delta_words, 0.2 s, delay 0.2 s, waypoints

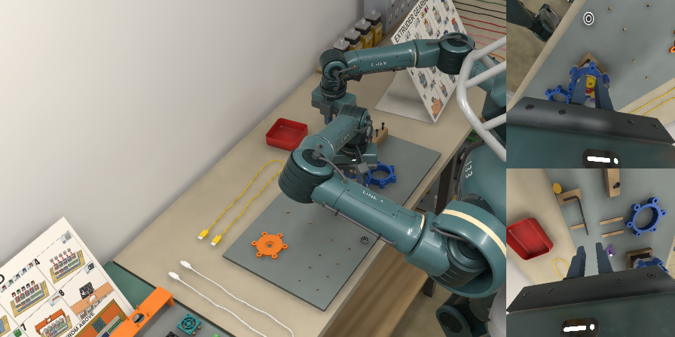R 112 1067 1293, 0 100 0, 80 -1 -60, 20. L 138 1080 1087, 1 100 0, -100 1 10, 16. Base. Camera 1193, -7 68 73, 99 10 0

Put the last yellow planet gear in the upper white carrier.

R cw 1 L down 8 cw 1 close 16 B499500500
